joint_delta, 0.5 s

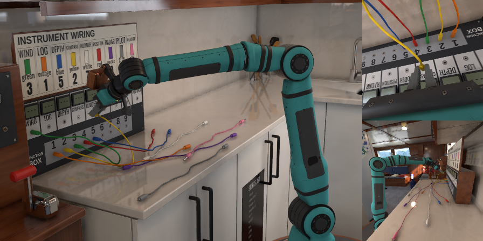R joints -40 3 91 -44 53 62, 756 395 175, 76 -6 -64, 8 100 -1, 12. Camera -210 1647 541, 44 -86 -25, -89 -45 -2

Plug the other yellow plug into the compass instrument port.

R519520492507469489488
